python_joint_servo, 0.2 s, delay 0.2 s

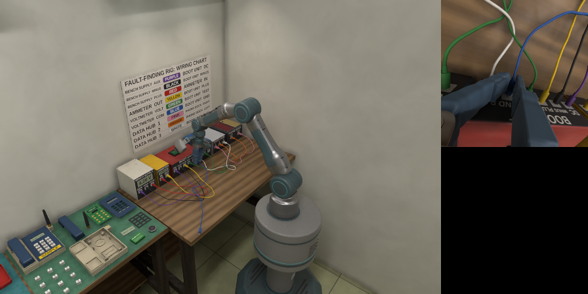R joints 1 32 93 12 53 -7, 624 35 47, 5 17 -99, 0 99 17, 10. Torso joints 23. Base. Camera -512 1146 1087, 56 -66 -51, -77 -64 -1
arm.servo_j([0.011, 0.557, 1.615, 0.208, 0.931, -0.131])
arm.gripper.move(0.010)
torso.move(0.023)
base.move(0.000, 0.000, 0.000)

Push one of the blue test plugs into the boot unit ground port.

arm.servo_j([0.012, 0.564, 1.608, 0.207, 0.936, -0.131])
arm.gripper.move(0.000)
